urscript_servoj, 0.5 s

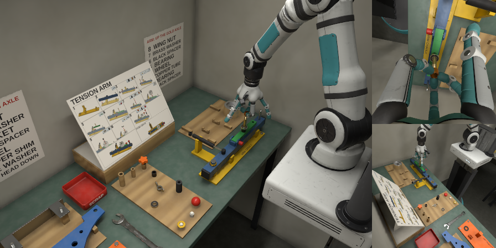R joints 28 23 123 -1 34 15, 442 -206 182, -1 0 -100, 74 -67 0, 13, tips 0 -13 132, 95 -31 143, 9 12 132, -8 12 132, -89 -29 145. Torso joints 834. Base. Camera -17 802 953, 49 -62 -61, -78 -63 2
servoj([0.4934, 0.3985, 2.1429, -0.0099, 0.6015, 0.2547])
rq_move(234)
set_thumb([0.000, -0.013, 0.132])
set_index([0.095, -0.031, 0.143])
set_middle([0.009, 0.012, 0.132])
set_ring([-0.008, 0.012, 0.132])
set_little([-0.089, -0.029, 0.145])
set_torso([0.834])
set_base([0.000, 0.000, 0.0000])

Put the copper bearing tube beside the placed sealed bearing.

servoj([0.4939, 0.4926, 2.1362, -0.0118, 0.5127, 0.2557])
rq_move(255)
set_thumb([0.000, -0.005, 0.125])
set_index([0.100, -0.032, 0.140])
set_middle([0.004, 0.005, 0.127])
set_ring([-0.004, 0.005, 0.126])
set_base([0.000, 0.000, 0.0002])
